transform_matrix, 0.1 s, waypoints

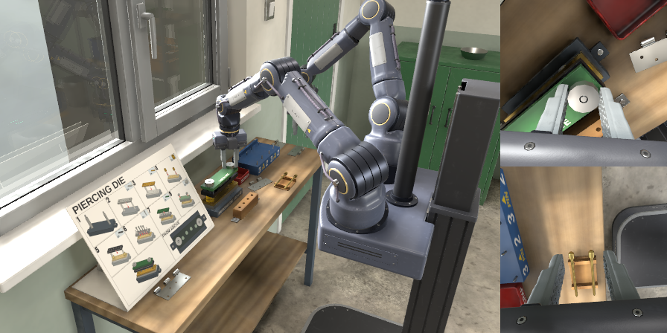R 401 -339 172, 0 0 -100, -100 1 0, 40. L 563 -70 122, 0 0 -100, -73 -68 0, 31. Base. Camera -135 1178 862, 39 -79 -46, -89 -45 1
right matrix: -0.007 -1.000 0.000 0.401 -1.000 0.007 0.000 -0.339 0.000 0.000 -1.000 0.172; gripper: 0.040
left matrix: 0.684 -0.729 0.004 0.563 -0.729 -0.684 -0.001 -0.070 0.003 -0.002 -1.000 0.122; gripper: 0.031
base: 0.000 0.000 0.000

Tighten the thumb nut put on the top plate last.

right matrix: -0.011 -1.000 -0.002 0.401 -1.000 0.011 0.000 -0.339 0.000 0.002 -1.000 0.172
left matrix: -0.140 -0.990 0.001 0.563 -0.990 0.140 -0.001 -0.071 0.001 -0.001 -1.000 0.123; gripper: 0.000
base: 0.000 -0.001 -0.001
